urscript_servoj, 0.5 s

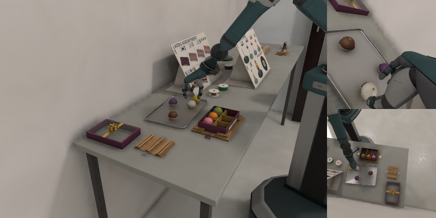R joints 53 40 104 0 1, 436 -465 68, 0 1 -100, 60 -80 -1, 28, tips 15 17 124, 15 76 126, 6 44 74. Torso joints 643. Base. Camera 1255 293 548, -58 -69 -44, -76 65 -3
servoj([0.9173, 0.6985, 1.8139, -0.0072, 0.0146])
rq_move(180)
set_thumb([0.015, 0.017, 0.124])
set_index([0.015, 0.076, 0.126])
set_middle([0.006, 0.044, 0.074])
set_torso([0.643])
set_base([0.000, 0.000, 0.0000])

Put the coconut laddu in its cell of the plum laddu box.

servoj([0.9218, 0.7284, 1.8085, -0.0384, 0.0153])
rq_move(179)
set_thumb([0.015, 0.016, 0.124])
set_base([0.000, 0.000, -0.0006])
